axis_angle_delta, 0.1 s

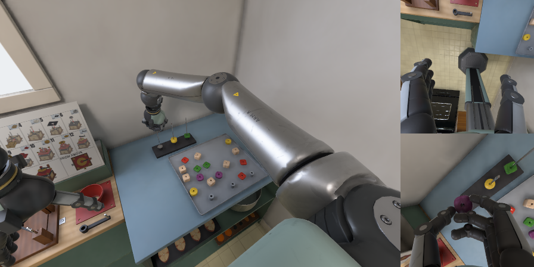R 789 -200 190, 36 -6 -93, -59 -79 -17, 0, tips 0 -32 145, 23 14 147, 0 -15 123, -23 -20 110. L 389 133 365, 0 0 -100, 0 -100 0, 126, tips 0 76 145, 23 -74 147, 0 -74 147, -23 -74 147. Base. Head -32 42. Camera 127 -44 728, 63 -39 -67, -53 -85 0

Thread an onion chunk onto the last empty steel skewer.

right position: 0.0 0.0 -1.2; gripper: 0.1; thumb: 0.0 0.2 0.0; index: 0.0 -0.3 -0.1; middle: 0.0 0.0 0.0; ring: 0.0 0.0 0.0
left position: 0.0 0.0 0.0
base: 0.0 0.0 0.0
